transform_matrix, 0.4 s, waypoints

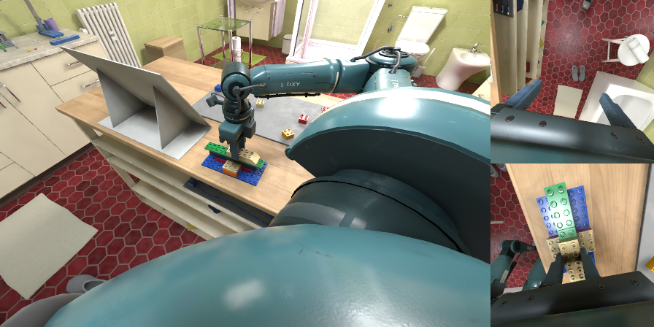R 353 -330 69, 0 0 -100, 29 -96 0, 31. L 610 238 317, 0 0 -100, -25 97 0, 110. Base. Head -48 49. Camera 81 -58 461, 44 -48 -76, -74 -67 0
right matrix: 0.958 0.288 0.003 0.353 0.288 -0.958 0.003 -0.330 0.004 -0.002 -1.000 0.069; gripper: 0.031
left matrix: -0.967 -0.255 0.004 0.610 -0.255 0.967 0.001 0.238 -0.004 0.000 -1.000 0.317; gripper: 0.110
base: 0.000 0.000 0.000
head: -0.838 0.862

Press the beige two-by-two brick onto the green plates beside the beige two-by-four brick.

right matrix: 0.957 0.289 0.003 0.354 0.288 -0.957 0.003 -0.329 0.004 -0.002 -1.000 0.069; gripper: 0.046
left matrix: -0.967 -0.255 0.004 0.611 -0.255 0.967 0.001 0.239 -0.004 0.000 -1.000 0.317
